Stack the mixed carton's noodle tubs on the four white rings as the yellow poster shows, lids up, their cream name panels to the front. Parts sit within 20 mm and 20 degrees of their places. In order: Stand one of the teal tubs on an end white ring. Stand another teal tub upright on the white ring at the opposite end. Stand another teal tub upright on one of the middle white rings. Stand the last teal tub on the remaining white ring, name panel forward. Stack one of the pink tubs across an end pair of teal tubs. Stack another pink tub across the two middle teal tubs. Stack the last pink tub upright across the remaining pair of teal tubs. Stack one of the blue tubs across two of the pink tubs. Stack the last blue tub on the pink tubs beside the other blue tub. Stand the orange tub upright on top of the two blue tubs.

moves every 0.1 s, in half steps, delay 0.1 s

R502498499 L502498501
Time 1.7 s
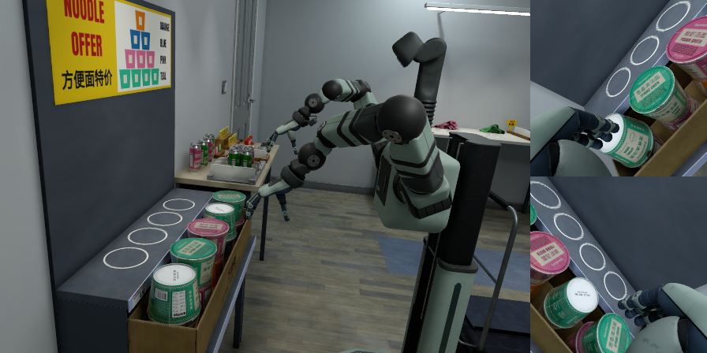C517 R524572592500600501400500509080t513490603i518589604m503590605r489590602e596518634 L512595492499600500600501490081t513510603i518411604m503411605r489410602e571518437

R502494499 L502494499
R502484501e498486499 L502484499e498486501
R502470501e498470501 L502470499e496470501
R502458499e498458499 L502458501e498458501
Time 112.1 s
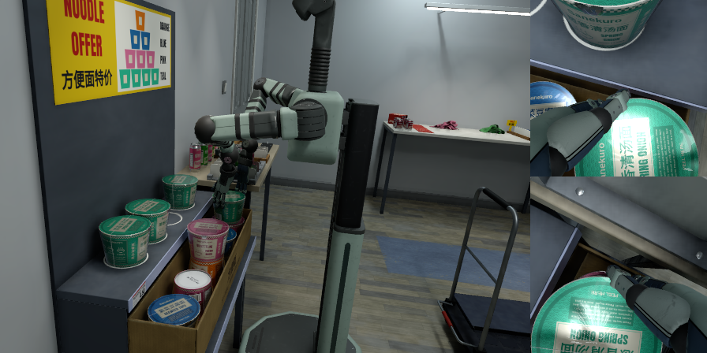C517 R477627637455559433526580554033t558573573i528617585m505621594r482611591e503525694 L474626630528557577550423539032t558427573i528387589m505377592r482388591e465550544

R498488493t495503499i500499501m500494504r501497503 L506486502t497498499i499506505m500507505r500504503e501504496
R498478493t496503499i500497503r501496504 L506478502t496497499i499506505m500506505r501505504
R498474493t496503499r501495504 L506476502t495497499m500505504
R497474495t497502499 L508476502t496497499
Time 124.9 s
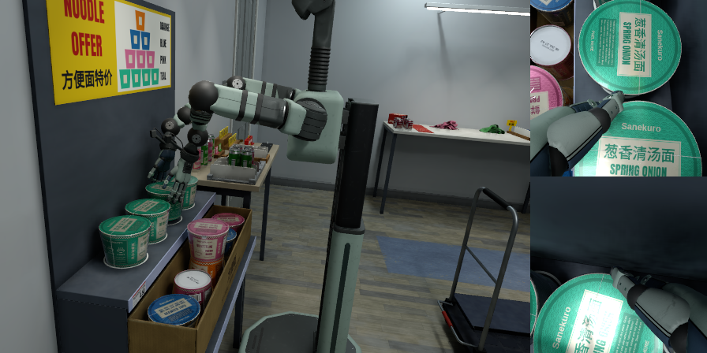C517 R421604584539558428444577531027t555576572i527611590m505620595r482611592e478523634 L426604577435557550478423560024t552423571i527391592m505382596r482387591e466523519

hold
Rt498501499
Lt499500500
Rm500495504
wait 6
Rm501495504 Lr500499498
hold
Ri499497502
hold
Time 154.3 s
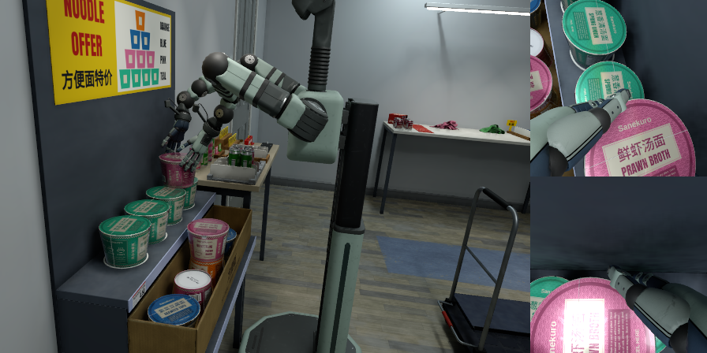C517 R427581611532556424449578536036t558574573i528618584m505627588r481619585e488502658 L436580602433543560508423563035t558426573i528383586m504375590r481380584e471504539

R510500486i499491508m500490508r502489509 L495500509i499506505m500505504r501510508
R508496488i498487509m500488510r502485510 L496498505i501495494m500505504r502512509
Ri500499501m500498502r500501499 L498496506m500494493r501510507
Rt499501500i500499501m500499502r500502498 Li500496495m500494493r500501501
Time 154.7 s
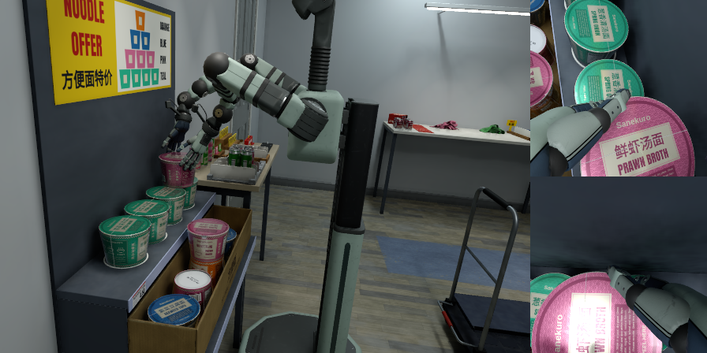C517 R427582610532557424448577537029t558574573i527611590m505619595r482609593e488501657 L435580603432544558506424564032t558426573i528384587m504378594r482389591e471504543

Rt497502499i500499501m500498501r500502499 Lt499499500m501496496r500502502
R506496494t496503499i499496503m500495504r500498502 L499494504t497498499i500501501m501499499r501504504
R506490494t496503499m499495504r501495504 L499488502r502507505
R506480494t496503499 L499480502m500501500r502508506e509482499
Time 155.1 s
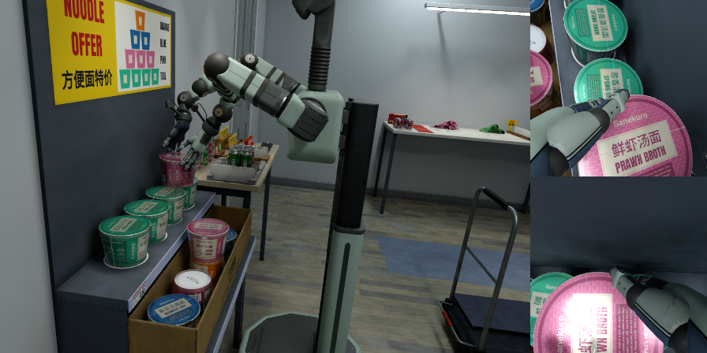C517 R428581609532557424448577536028t555576572i527613589m505621594r482612591e488501657 L435580604432544559506424564033t556425572i528383585m505375591r481386590e471503543

R508476494i499496504 L501474502t497498499e513476500
R508476494r501497502 L503474503t496497499i500500499r502507505e513478500
R508486494 L501484504
Rt499500499 Li499499499
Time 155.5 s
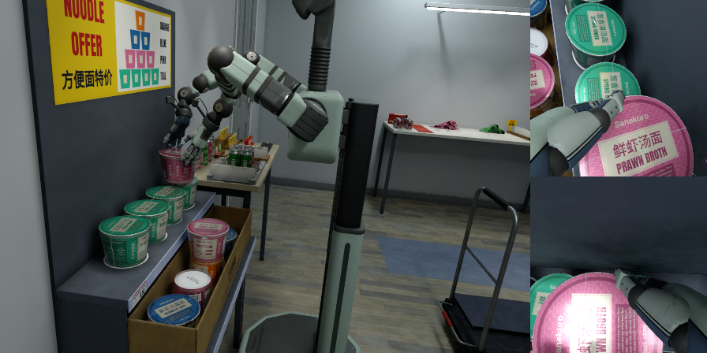C517 R428577609532557425448577536026t552578571i527613590m505620594r482611592e490499657 L435575603432544558506424564030t552422571i528384587m505377592r482388591e474499543

R504498493m500496503 L497496503503500503500
hold
Rt499500500
hold
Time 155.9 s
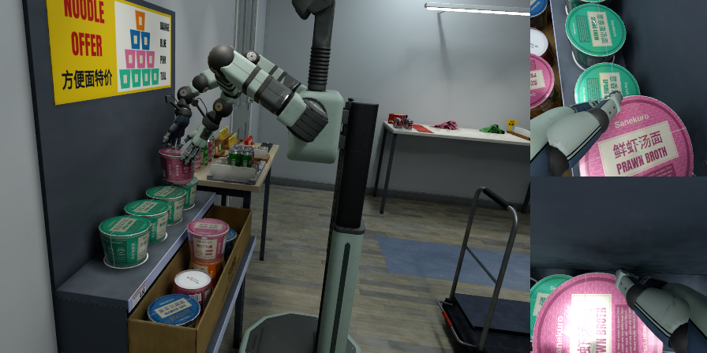C517 R427577609532557425448577536025t551578570i527612590m505620595r482611592e490499657 L435575603432544558505424564028t551421571i528384587m505377592r482388591e474498543

hold
hold
L499498504m499498498
hold
hold
Li500499499m500500499
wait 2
Li500501500m500499499
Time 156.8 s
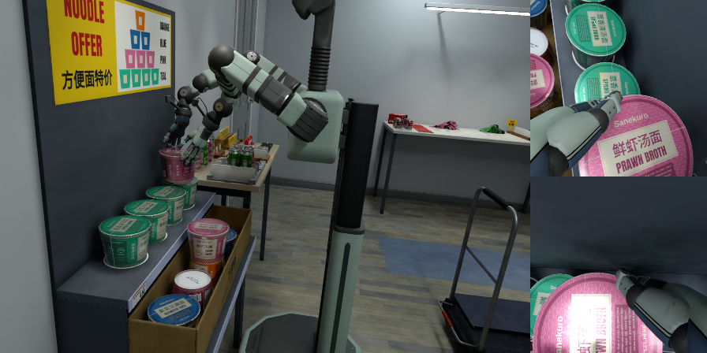C517 R428577609532557425448577536025t550578570i527612590m505620595r482611592e490499657 L435575603432544558505424564029t551421571i528383585m504376592r482388591e474498543

Rr502497502
Lr503507505
R509498492499500498500 L499496502503504503500
R509498492499508498500r501497502 L498496499503510503500i500499499
R509498490497516497500m499497502 L495496496504518501500r502506505
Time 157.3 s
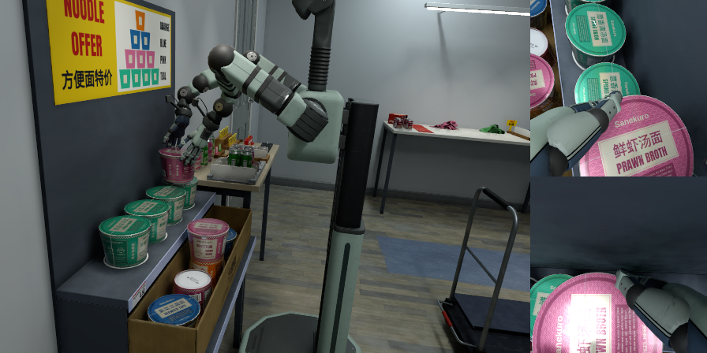C517 R428577609532557425448577537025t550578570i527612590m505620595r483611592e490499657 L435575603432544559506424564029t551421571i528384587m504376592r482388591e474498543

R512496489497526497500 L494496492504528501500
R512496489498534499500 L493496488503536503500
R512496487498538499500 L492494485503540503500
R512496487496538499500i499496502 L491494487504540501500
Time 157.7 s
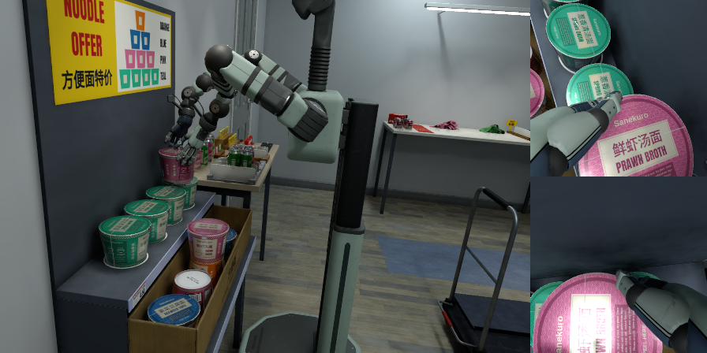C517 R428576609518557420456577545025t550578570i528612590m505620594r483611592e492497660 L434575601444544570517424562029t551421571i528383586m504376591r482387591e473498533

R510496486497538497500m499496503r502494504 L491494489504540501500
R510496488499538498500i499497502 L490494491504542501500
R510496486498538499500 L490494491504542501500
R511494485498538501500m500496503 L490494491504540501500
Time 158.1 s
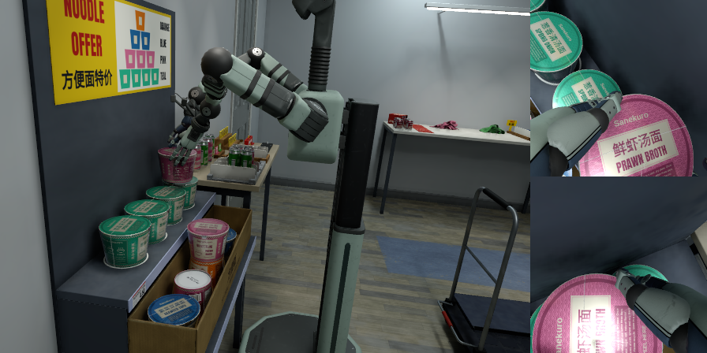C517 R429576607495557418470577556024t550578570i527611590m505619595r483610592e494495662 L433575598466544583533423555029t551421571i528383586m504376591r482387591e473501517

R509494484496538499500 L490494493504540501500
R509494484496538499500 L489494495504540501500i499500500
R507496483498538499500 L489494496506540502500m501500499
R505494483498538501500r501495504 L490494497506542500500
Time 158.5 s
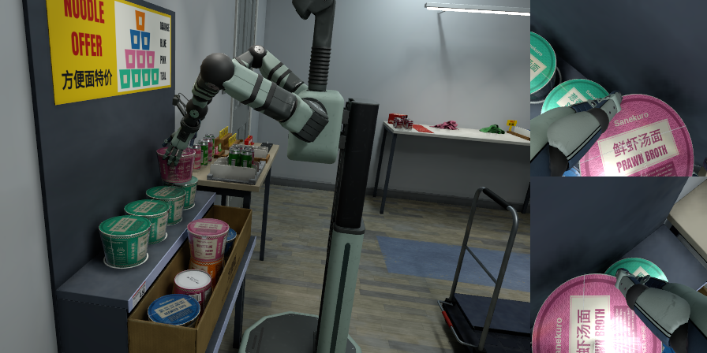C517 R429576606472557423487577562024t550578570i527611590m506619595r483609593e495493661 L430574596490544589547423544029t551421571i528383586m504376591r482387591e475505508

R505494483498538501500 L490494497504542499500
R506494481496538501500m499497503 L490494499504540501500m500499499
R505494483496538501500 L489494501504540501500
R503494482498538501500 L491494501504540499500i500499499
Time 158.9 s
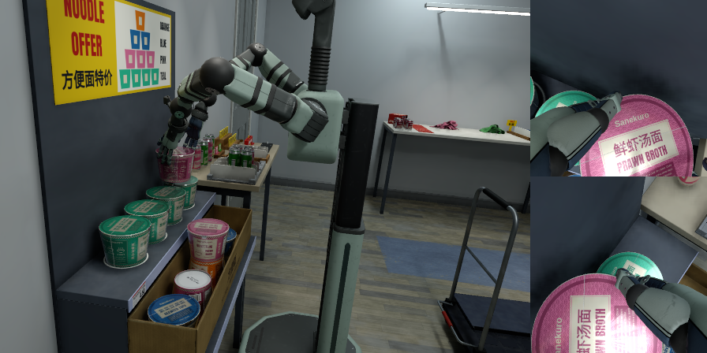C517 R430575604452558434505577564024t550578570i528611590m506619595r483610593e495491656 L427573593515544589558423528029t551421571i527384586m505376592r483387591e475507505

R501494482498538501500r502495503 L491494501504542499500
R501494482497538503500 L491494501504542499500
R501494482497540503500 L491494501504540499500
R501496484497538503500 L493498504504538499500i500501500r501507505
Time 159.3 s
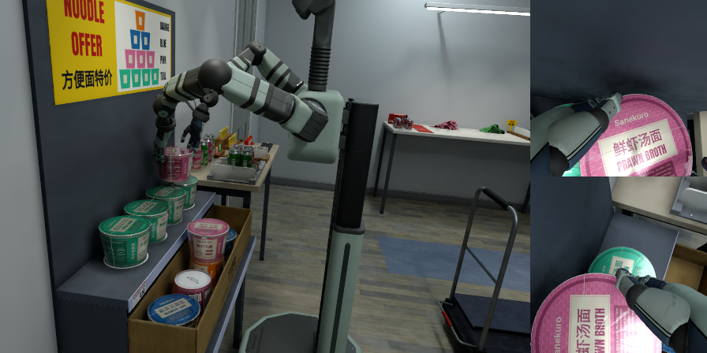C517 R430575602436558450522577560024t550578570i528611590m505619596r483609593e493490648 L425573592539544581563423511029t551421571i527383585m505376591r483387590e473508509

R500506485497532503500 L496508505502534499500
R500516487497524503500i499496503r501495504 L498518506503526497500m499500500
R498526493497514503500 L502528507503516497500m500500499
R497530495 L507534504i501499498
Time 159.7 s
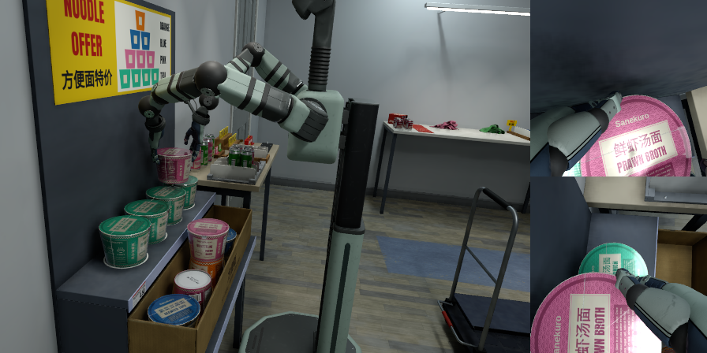C517 R430576600426557466535577553024t550578570i528611590m505619596r483609593e491492641 L422575591557544570564423496029t551421571i527384587m505376592r482387591e470510517

R497524497r502494504 L511526505
R499514498m500497502r502495503 L511516505
R502504499t502499501i499500500m500500499r501499500 L509506505t502501500m500498498r500502502
R506500502t504498501i500505496m499505495r499507494 L506502502t505504501i500497497m500497496r499496497
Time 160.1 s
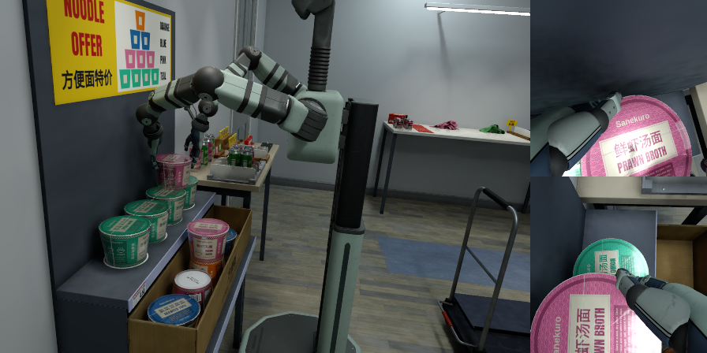C517 R429582600425557467536577552023t550578570i528610591m505619596r483609594e489495639 L422580591558544569564423495028t551421571i528385587m505377592r483388591e468513518

R506498506498502501500t505498502i500508493m499508492r498511490 L501502498t507505502r499493493
R510496509t505497501i501507493m499507493r498510491 L493500496i500497496m500497496r499493493
R512496508t504497501i501504496 L491498495
R510496507 L497496495r499499498
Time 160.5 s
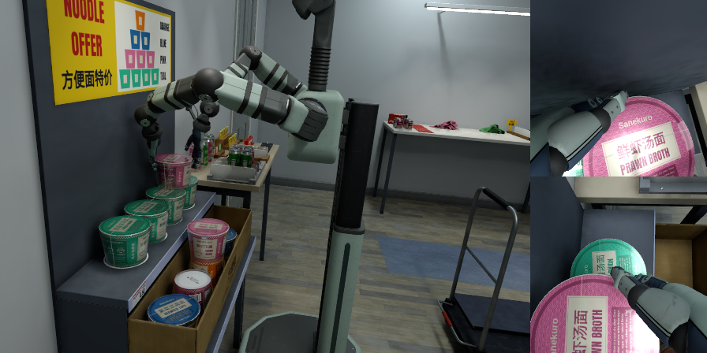C517 R431582601424557467536578551032t555576572i528617585m505625589r482618586e489495641 L421581590559543568563423494034t557426572i528382585m505376592r482382586e468514518

R507498504m500501500
hold
hold
hold
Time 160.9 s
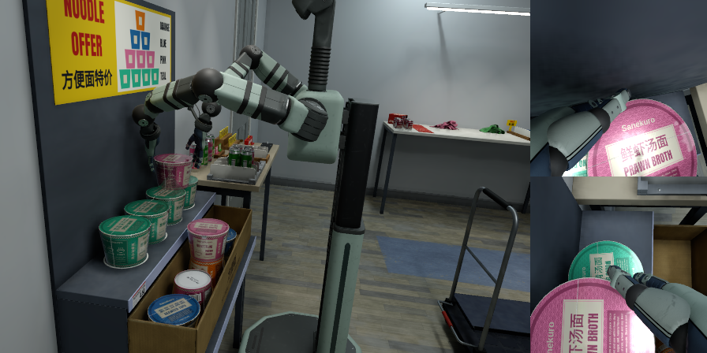C517 R432582601424556467536578551037t557574572i528619583m504627588r481620584e490494641 L420580590559543568563423493034t558426573i528384586m505376592r481381584e468514518

R501478502 L499480502
R503456505499498502500 L501460502
R509438505501496502500 L510438501498498499500
R520432502503494503500 L518430501493494496500
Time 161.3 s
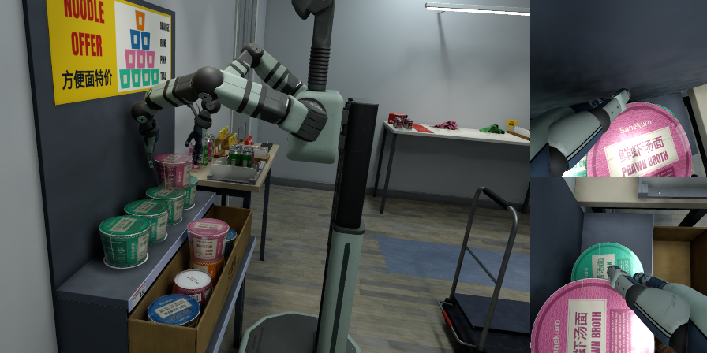C517 R431577602424556467535578551036t557574572i528619583m504627588r481620584e492492642 L420576590559542568563423493034t558426573i528384586m505376592r481381584e468512518

R536442499505490504500 L533438502486488490500
R551460497507484504500 L549454505480484483500
R557472497509480505500 L555466504477482478500
R557478499509480505500 L553474504477482478500
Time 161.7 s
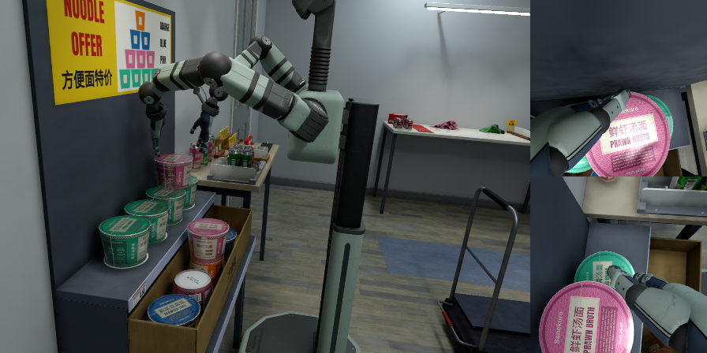C517 R438566601426556463529577557036t557574572i528619583m504627588r481620584e499483645 L426564590557544569557418506034t558426573i528384586m505376592r481381584e473502518

R547484498505484504500 L543480503482484484500
R534490498503488503500 L529488502487490488500
R517494499501494502500 L515494500494496494500
hold
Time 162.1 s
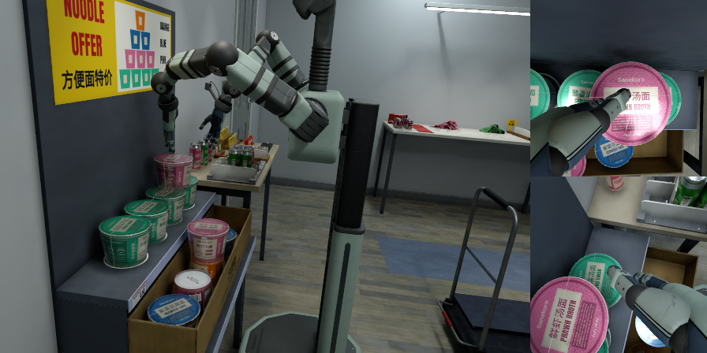C517 R448562600429555457519575563036t557574572i528619583m504627588r481620584e505479647 L435560590554547570545414523034t558426573i528384586m505376592r481381584e476497519

hold
hold
B500501500
B498507500
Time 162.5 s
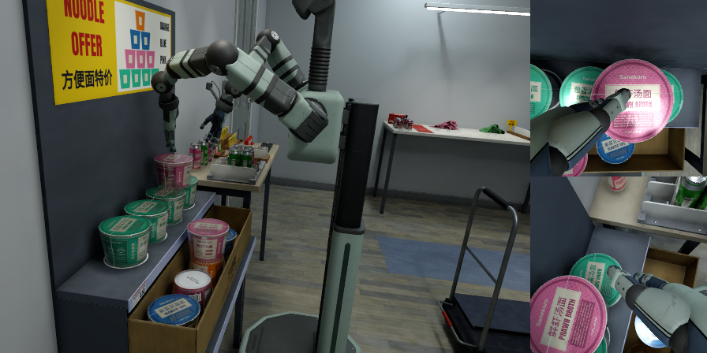C517 R448562600429555456518575564036t557574572i528619583m504627588r481620584e505478647 L435560590554547570544413524034t558426573i528384586m505376592r481381584e476496519

L504498501 B494519500
B490533500
B487544500
B485552501
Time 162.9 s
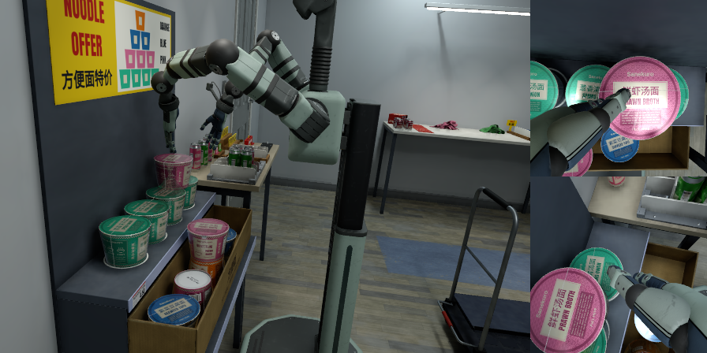C517 R450562595429554456519575563036t557574572i528619583m504627588r481620584e506478639 L436560585555547569544414524034t558426573i528384586m505376592r481381584e477496512

B484554501
B484551501
B486545500
B490536500
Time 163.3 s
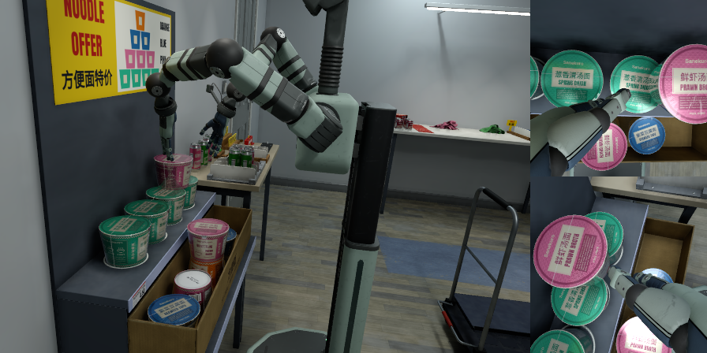C517 R453562571429555456518575564036t557574572i528619583m504627588r481620584e510478616 L439559561554547570544413524034t558426573i528384586m505376592r481381584e481496488

B494523500
hold
hold
hold
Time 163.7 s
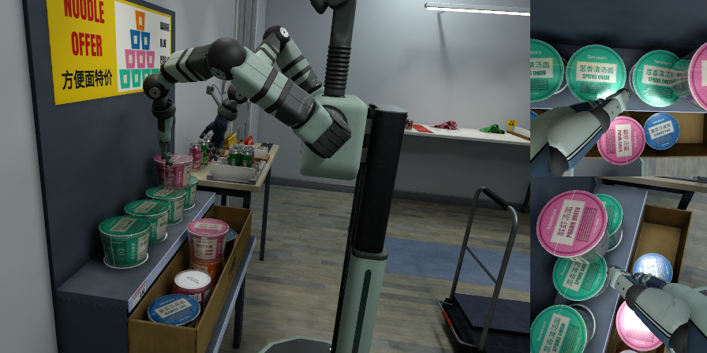C517 R455562557429555456518575564036t557574572i528619583m504627588r481620584e511479605 L442559547554547570544413524034t558426573i528384586m505376592r481381584e483496478

hold
hold
hold
hold
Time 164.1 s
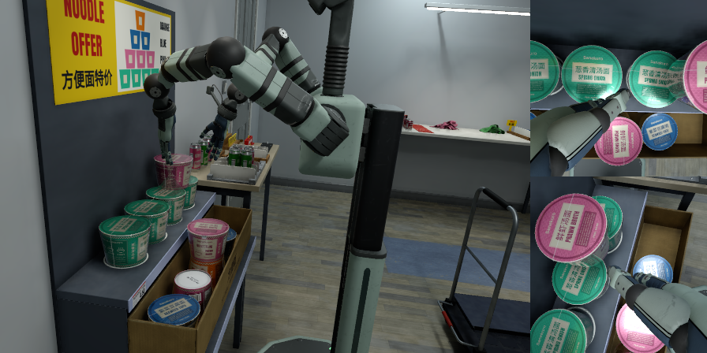C517 R455562559429555456518575564036t557574572i528619583m504627588r481620584e511478605 L441560550554547569544413524034t558426573i528384586m505376592r481381584e483496478

L502500501
hold
hold
R511514499502498501500 L508514500499498498500
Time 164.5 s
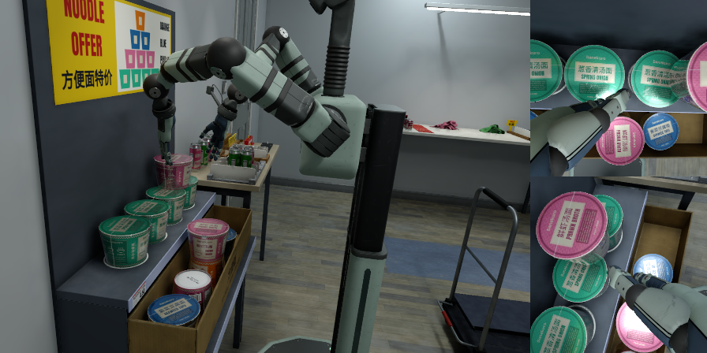C517 R455562558429555456518575564036t557574572i528619583m504627588r481620584e511478605 L441560548554547570544413524034t558426573i528384586m505376592r481381584e483496478

R518534495502496501500 L516532496495494494500
R526558496503492503500 L524556497492492491500
R534578500503490505500 L529576501489490488500
R537588501503488505500 L530588503488488486500
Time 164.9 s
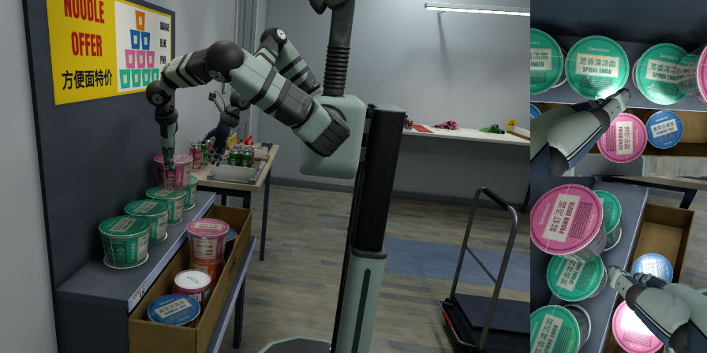C517 R458569558430555455515574566036t557574572i528619583m504627588r481620584e509480603 L444566548554547570540413528034t558426573i528384586m505376592r481381584e481499477

R537590503503488505500 L530588505488488486500
R537590503503488505500 L530588505489490488500
R539590502503490505500 L530588503489490488500
R539588502503490505500 L529588501490488486500
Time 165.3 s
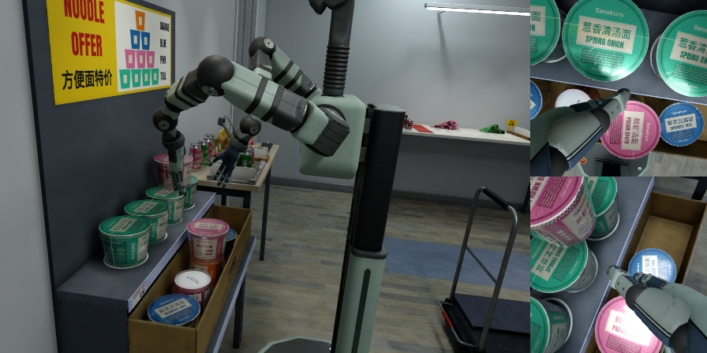C517 R465589558432553450506573568036t557574572i528619583m504627588r481620584e499490595 L450586549553547571528412538034t558426573i528384586m505376592r481381584e477507478

R535586500503490505500e457580455 L529586501490488486500
R527570500501492504500e461580478 L523570501490492491500
R518548501501494502500e471566498 L514548502494496494500
R511524504e484538505 L508524502
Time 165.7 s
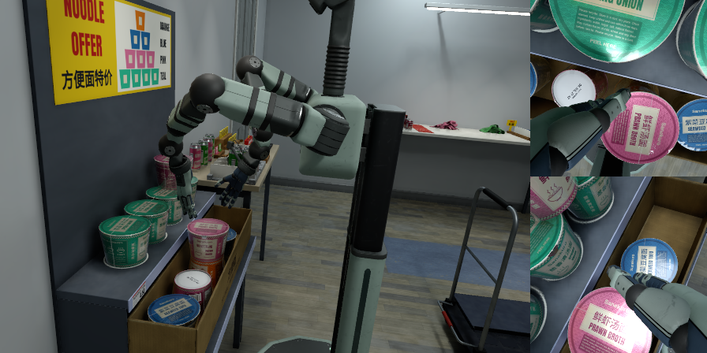C517 R472607557434552446499572569036t557574572i528619583m504627588r481620584e491506585 L455604549552548571516413546034t558426573i528384586m505376592r481381584e473517482

R506508502 L506508502500498500500
hold
hold
R502498501
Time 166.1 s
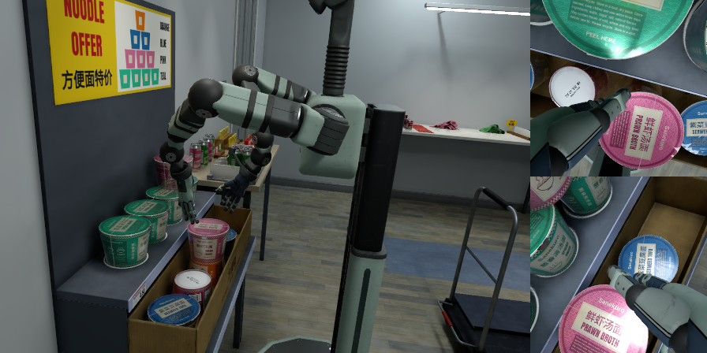C517 R473610558435552445498571570036t557574572i528619583m504627588r481620584e489511585 L456607549551548571515413547034t558426573i528384586m505376592r481381584e472519482

hold
R501498502 L500498500
R501498502 L500498500
hold
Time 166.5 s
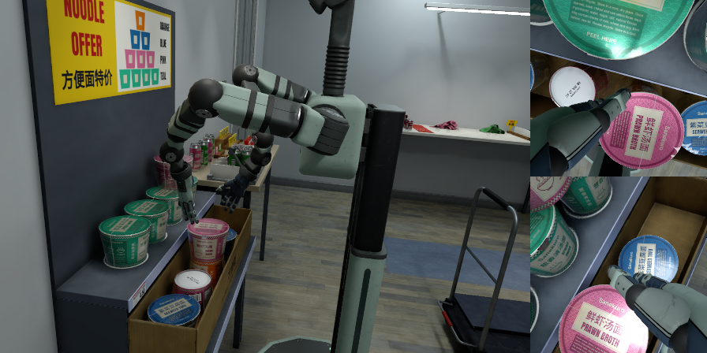C517 R473610558435552445498571570036t557574572i528619583m504627588r481620584e489511585 L456607549551548571515413547034t558426573i528384586m505376592r481381584e472519482

hold
R499514502499500502500e489526515 L501516502
R497532503e480552525 L498534506
R497550503 L498554506
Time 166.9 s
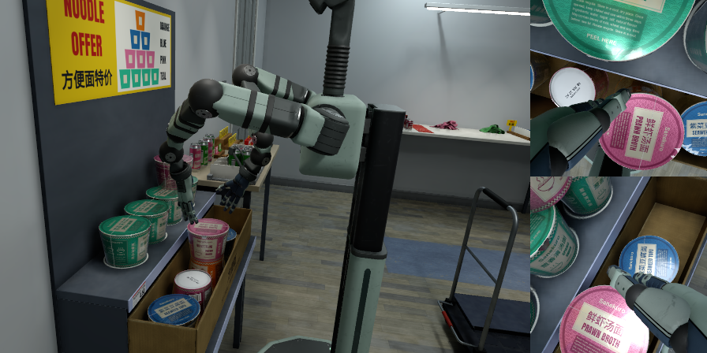C517 R473611558434551445498572570036t557574572i528619583m504627588r481620584e488512587 L456608549551548571515413547034t558426573i528384586m505376592r481381584e472520483

R497560503 L499562504
R501560498 L502562501
R501550496r500498503e491558510 L504550501i501496496m500496495r501504504
R500532492i499497503m500496503r501494506e494542513 L508530507i500499499m500499498r501507507
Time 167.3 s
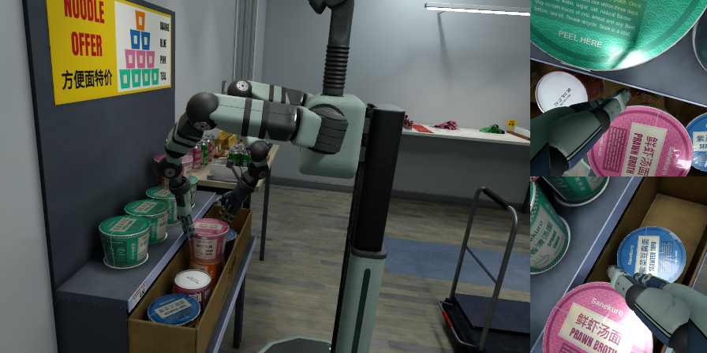C517 R471623558434552445498572570036t557574572i528619583m504627588r481620584e485525587 L455621550552548571515413547034t558426573i528384586m505376592r481381584e470528486

R497514489i499494505m500493506r501491508 L510512514i500502502m500502502r502510509
R495502488i499492507m500490508r501491507 L510502516i499506505m500505504r502513510
R497498491i499490508m500488509r501488508 L507500511i499506505m500505504r500501502
R499496491498500501500i500499501m500499502r500500501 L506496508500500500500i499505503m500494493
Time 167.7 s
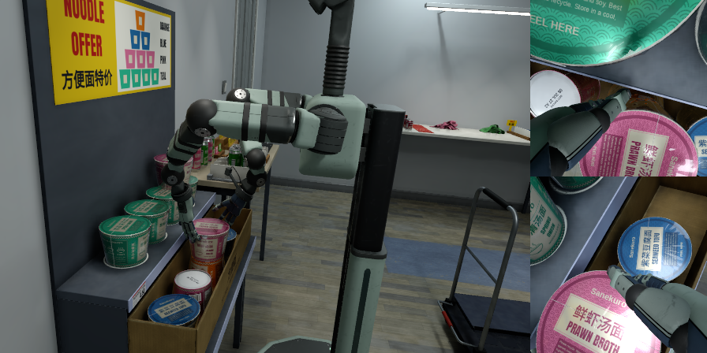C517 R471628556434552445498571570031t557574572i528614587m504622593r482612591e484531588 L456625552551548571515413548031t558426573i528386589m505379594r482388591e470532488

Rt499501500i499499501m500498502r500499501 Li499504502
Rt498502499i499499501m500498502r501499501 Li501493493m500495494r500501500
R499494496t496503499i499496504m500495504r501496502 L507496504t498499500i501494494m500498497r501503502
R499488496t496503499 L507488504t498498499i500496496m500500499r501505503
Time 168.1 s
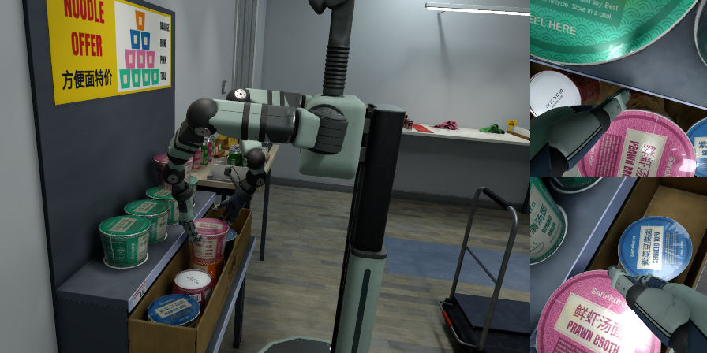C517 R470628556434552445498571570031t557574572i527614588m504621594r482612591e484531588 L456625552551549571515414548031t558426573i527390592m505376591r482386590e470531489

R501480498t496503499i500496503r501497502 L505480504t497498499i500500499r501506505
R501474498t497502499r501495504 L506476506t497498499i500499499
R501474496r501495504 L506476506t497498499
Rt498501499i499496503 L506482506t496498499
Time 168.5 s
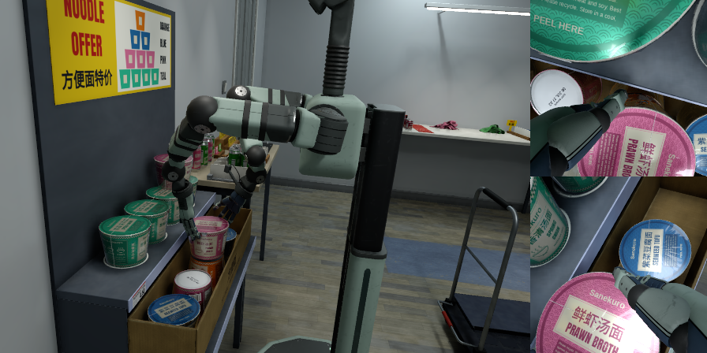C517 R470625556434552445498571570026t552578571i527612589m504620595r482611592e484528588 L456622552551549571515414549029t555424572i527388590m505377592r482386589e470529488

hold
R499496496i499496503 Lt497498499i500499498
hold
Ri499496503
Lr501506505
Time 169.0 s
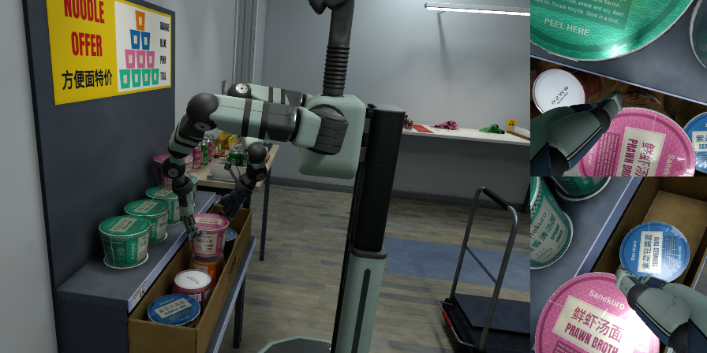C517 R470623556434552445498571570024t550579570i527611590m504619595r482610593e484526588 L456621552551549571515414549027t550421570i527388590m505376592r482386589e470528488

hold
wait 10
R499476496 L506476508m500498498
R499452498498496501500 L504452507502498499500
R494426500498488501500r502496503 L501426504502488499500i500498498
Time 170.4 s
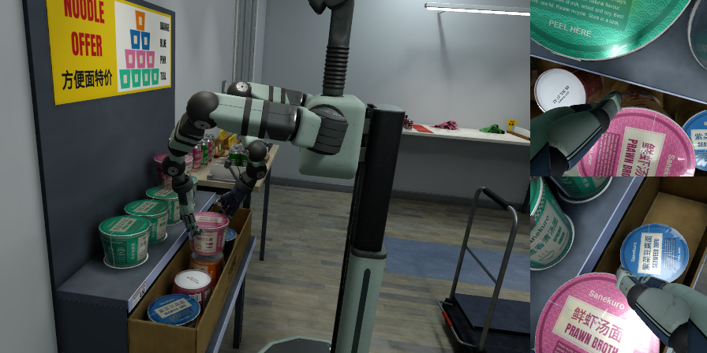C517 R470620556434552445498571570024t550579570i527611590m504619595r482610593e485525588 L456618552551549571515414549027t550421570i527388590m505376592r482385589e471527487

R486410504498478501500i499495504 L499408502502478499500m500501500
R479402508498468501500 L493402502502470499500
R472404508498464501500 L491406501502464499500
R468412509498460501500e548454630 L487414502502462499500m500499499
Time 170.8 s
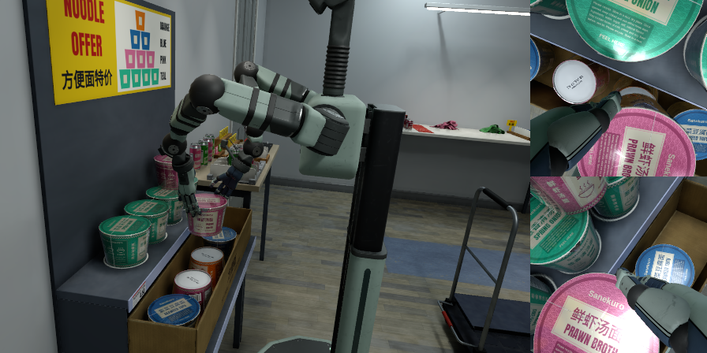C517 R468604557443553437489571569023t550579570i527611590m504619596r483609593e489509602 L455602551541549577508414550027t550421570i527387590m505376592r482386589e473517480

R466422508497460503500i498496503r501496503 L484422504504462501500i500499498r501506505
R460424509495460503500 L480426504504462501500
R456422507496458501500 L476426503502460499500e513482477
R452420506496458501500i499496503 L474424504502460499500r501507505e511484485
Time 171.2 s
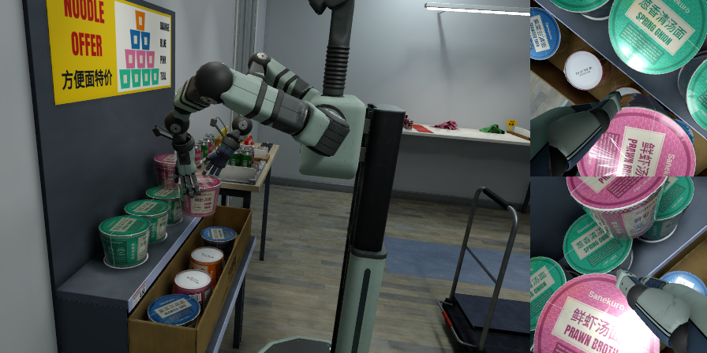C517 R460586561465553423468571563023t550579570i527611591m504619596r483609594e499500626 L449584551515549586493414550027t550421570i527387590m505376592r482385589e477510472

R450422508497458503500 L469424507504460501500
R446428506498458501500 L464430508504460501500
R444436506496458501500 L462438509502460501500
R442446505496458501500 L462448509502462501500
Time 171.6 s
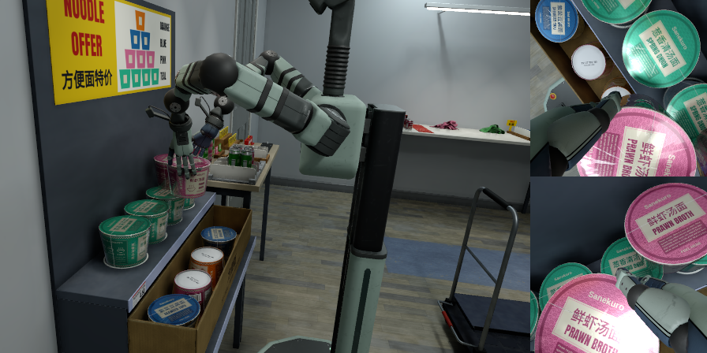C517 R449571563489553416452571551023t550579570i527611591m504619596r482610593e507498636 L441569551490549586478414546027t550421570i527387590m505376592r482386589e480505470

R442456505498458501500 L461456511504460501500
R444462504498460501500 L461462511504460501500
R445468502498460501500 L464466510503460503500
R448484501498458501500 L465480510503460503500
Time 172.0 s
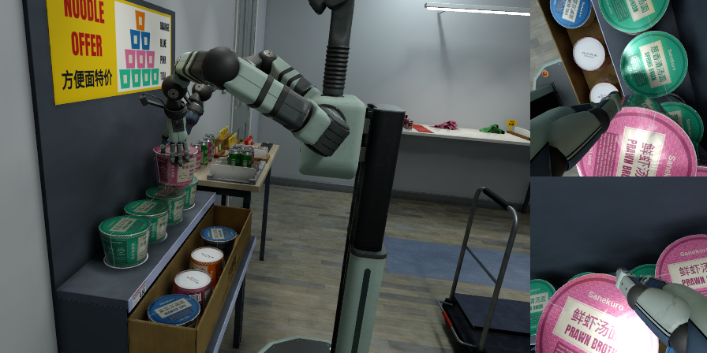C517 R436563566513552415440572535023t550579570i527610591m504619596r482609594e505498633 L432561553466549580466414539027t550421570i527388590m505376592r482386589e481502473

R450502499498458499500 L465500510501460502500m500499499
R452530500498458499500 L465528512501460502500
R454550499498460499500 L467550513501460502500i500498498m500500499
R463560497498466499500 L472558510503466503500
